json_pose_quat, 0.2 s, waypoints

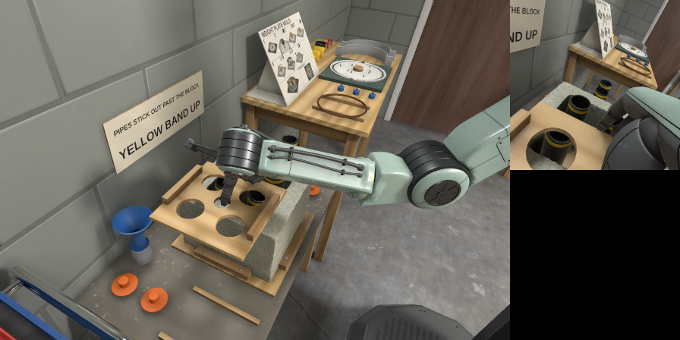R 699 159 284, 25 -6 -97, 1 -100 7, 62, tips 19 1 149, 20 110 151, 8 54 76, -13 52 67. Base. Camera 416 674 800, 33 -71 -62, -89 -46 6
{"arm": {"position": [0.699, 0.159, 0.284], "rotation": [0.033, 0.991, 0.010, 0.128], "gripper": 0.062, "thumb": [0.019, 0.001, 0.149], "index": [0.020, 0.110, 0.151], "middle": [0.008, 0.054, 0.076], "ring": [-0.013, 0.052, 0.067]}, "base": [0.000, 0.000, 0.000]}

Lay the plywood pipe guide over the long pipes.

{"arm": {"position": [0.709, 0.109, 0.295], "rotation": [0.034, 0.991, 0.009, 0.130], "gripper": 0.047, "thumb": [0.021, 0.035, 0.148], "index": [0.022, 0.078, 0.150]}}
